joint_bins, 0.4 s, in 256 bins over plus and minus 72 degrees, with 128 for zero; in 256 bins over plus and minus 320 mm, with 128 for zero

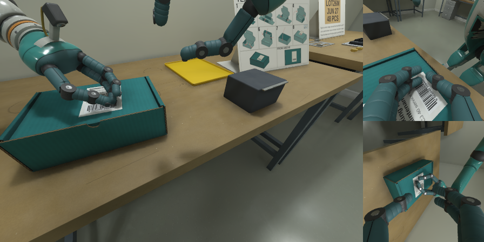R joints 67 60 -53 117 105 -44 -44, 403 4 207, 1 83 -56, -22 54 81, 40, tips 0 -29 145, 12 28 146, -12 28 147. L joints 60 62 -58 87 134 -71 5, 424 142 101, -29 -78 -55, -95 30 9, 6, tips 0 12 145, 12 -12 147, -12 -9 146. Torso joints 473. Base. Head 0 40. Camera 192 0 235, 77 0 -64, 0 -100 0

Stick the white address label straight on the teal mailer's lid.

128 128 128 128 128 128 128 81 128 128 128 128 128 128 128 128 128 132 133 129 132 132 127 131 79 128 135 128 128 121 128 128 120 127 128 128 128 128 128 128
